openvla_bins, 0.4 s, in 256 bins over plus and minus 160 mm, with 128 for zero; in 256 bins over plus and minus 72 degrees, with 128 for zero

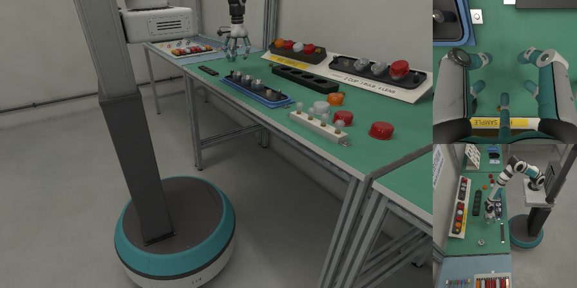R 110 -453 1233, 6 85 53, 46 -49 74, 75, tips 0 -46 146, 44 -14 147, 27 37 147, -27 37 147, -43 -14 147. Base. Camera 1167, -6 -84 -53

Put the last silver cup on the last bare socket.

121 87 194 128 128 128 122 128 128 128 128 128 128 128 128 128 128 128 128 128 128 128 128 128 128
